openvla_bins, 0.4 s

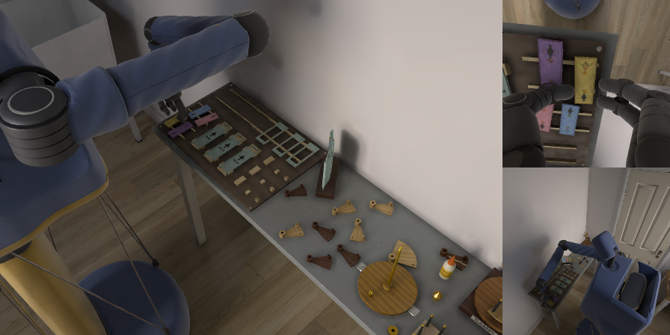R -285 -196 1791, 7 66 75, -67 -52 53, 35, tips 0 -30 159, 15 28 160, -15 28 160. Base. Camera 2033, -5 -66 -75

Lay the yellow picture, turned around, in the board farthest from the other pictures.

129 129 128 128 128 128 60 128 128 128 128 128 128 128 128 128 128 128 128
